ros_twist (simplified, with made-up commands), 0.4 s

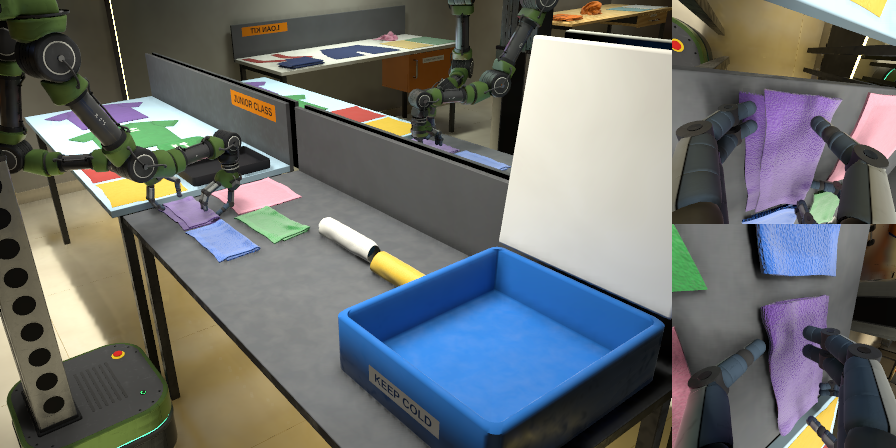R 507 -98 833, -61 1 -79, -79 0 61, 41, tips 0 -29 145, 12 29 147, -12 28 147. L 428 83 832, 35 0 -94, 94 3 35, 59, tips 0 39 146, 12 -38 147, -12 -37 147. Base. Camera -242 -1892 1644, 52 74 -42, 81 -59 -4

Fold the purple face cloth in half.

right_twist: {linear: {x: 0.014, y: -0.001, z: 0.030}, angular: {x: -0.01, y: -0.09, z: 0.00}}
right_gripper: {position: 0.041}
right_thumb: {thumb_x: 0.000, thumb_y: 0.000, thumb_z: 0.000}
right_index: {index_x: 0.000, index_y: 0.000, index_z: 0.000}
right_middle: {middle_x: 0.000, middle_y: 0.000, middle_z: 0.000}
left_twist: {linear: {x: 0.000, y: 0.000, z: 0.000}, angular: {x: 0.00, y: 0.00, z: 0.00}}
left_gripper: {position: 0.061}
left_thumb: {thumb_x: 0.000, thumb_y: 0.000, thumb_z: 0.000}
left_index: {index_x: 0.000, index_y: 0.004, index_z: 0.000}
left_middle: {middle_x: 0.000, middle_y: 0.000, middle_z: 0.000}
cmd_vel: {linear: {x: 0.000, y: 0.000}, angular: {z: 0.000}}
